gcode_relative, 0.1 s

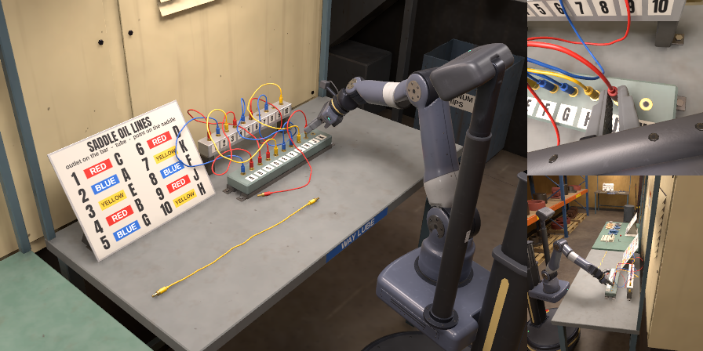R 663 10 949, 57 42 -71, 59 -81 -1, 10. Base. Camera -729 1206 1937, 68 -49 -54, -59 -81 0

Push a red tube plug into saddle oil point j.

G91 G1 X-0.2 Y0.0 Z-4.6 A0.0 B0.0 C0.0 S0.4
